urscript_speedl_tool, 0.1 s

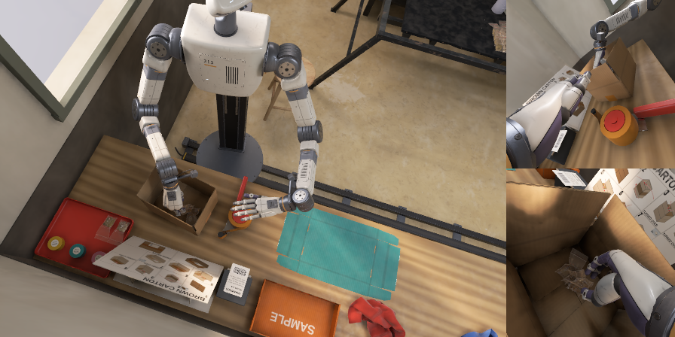R -225 1362 382, 8 99 10, 6 9 -99, 26, tips 15 26 124, 24 68 126, 6 67 125, -10 40 66, -22 39 60. L 83 1278 344, -42 91 -4, 90 42 9, 30, tips 56 -104 74, 27 -144 97, 5 -153 102, -18 -145 97, -40 -123 85. Base. Camera 2241, 6 92 38, 100 -6 0

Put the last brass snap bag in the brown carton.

speedl(in_tool([0.024, -0.025, -0.233, -0.39, -0.10, 0.02]), a=5) # right
rq_move(184) # right
set_thumb([0.000, 0.000, 0.000]) # right
set_index([0.000, 0.000, 0.000]) # right
set_middle([0.000, 0.000, 0.000]) # right
set_ring([0.000, 0.000, 0.000]) # right
set_little([0.000, 0.000, 0.000]) # right
speedl(in_tool([0.000, 0.000, 0.000, 0.00, 0.00, 0.00]), a=5) # left
rq_move(175) # left
set_thumb([0.000, 0.000, 0.000]) # left
set_index([0.000, 0.000, 0.000]) # left
set_middle([0.000, 0.000, 0.000]) # left
set_ring([0.000, 0.000, 0.000]) # left
set_little([0.000, 0.000, 0.000]) # left
set_base([0.000, 0.000, 0.00])
